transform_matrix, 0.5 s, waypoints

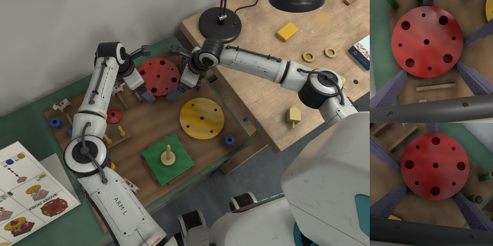R 616 69 29, 23 30 -93, 79 -61 0, 117. L 639 189 27, 8 -27 -96, -96 -27 -1, 118. Base. Camera 177 234 871, 31 -17 -94, -31 -95 7
right matrix: 0.567 0.791 0.230 0.616 0.733 -0.612 0.298 0.069 0.376 0.000 -0.926 0.029; gripper: 0.117
left matrix: 0.260 -0.962 0.085 0.639 -0.924 -0.274 -0.267 0.189 0.280 -0.009 -0.960 0.027; gripper: 0.118
base: 0.000 0.000 0.000

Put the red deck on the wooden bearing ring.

right matrix: 0.562 0.793 0.235 0.593 0.731 -0.609 0.307 0.078 0.387 -0.001 -0.922 0.082; gripper: 0.116
left matrix: 0.245 -0.967 0.076 0.613 -0.926 -0.257 -0.278 0.186 0.288 -0.002 -0.958 0.081; gripper: 0.116
